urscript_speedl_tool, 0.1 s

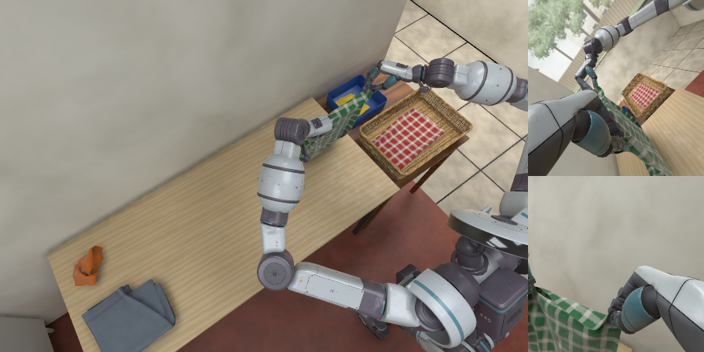R 372 1036 877, -57 82 -3, -64 -42 65, 0, tips 21 48 153, 31 63 155, 6 59 154. L 158 1073 688, -1 94 33, -86 16 -48, 0, tips 21 -46 155, 30 -64 155, 9 -63 155. Base. Camera 1500, -3 90 43, 100 4 0

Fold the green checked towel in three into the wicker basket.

speedl(in_tool([0.100, -0.033, -0.100, -0.03, 0.17, -0.01]), a=5) # right
rq_move(255) # right
set_thumb([0.000, 0.000, 0.000]) # right
set_index([0.000, 0.000, 0.000]) # right
set_middle([0.000, 0.000, 0.000]) # right
speedl(in_tool([0.011, 0.019, -0.166, 0.10, -0.12, 0.01]), a=5) # left
rq_move(255) # left
set_thumb([0.000, 0.000, 0.000]) # left
set_index([0.000, 0.000, 0.000]) # left
set_middle([0.000, 0.000, 0.000]) # left
set_base([0.000, 0.000, 0.00])
